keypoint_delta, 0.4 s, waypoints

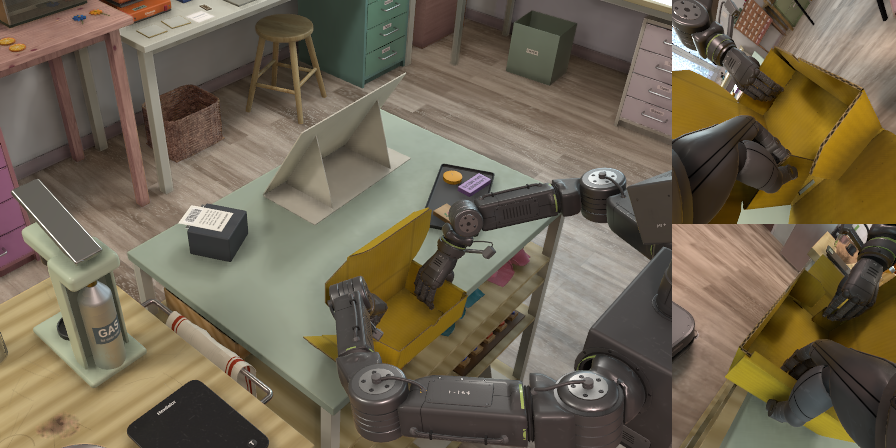R 249 1199 1234, 11 99 10, -76 15 -63, 29, tips 13 21 103, 17 67 106, 4 58 104, -10 67 102, -23 65 92. L 81 1180 1116, -19 98 12, -66 -4 -75, 0, tips 13 -31 104, 18 -42 105, 4 -40 106, -10 -37 101, -23 -40 92. Base. Camera 2027, 1 62 78, 100 -1 0

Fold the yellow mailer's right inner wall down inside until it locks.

R499502500481504483523496518t501522494i500490498m500487498r500496500l500493500 L499505501502500498502500498t499472486i497524486m500502499r501502499l500500500 B500500500
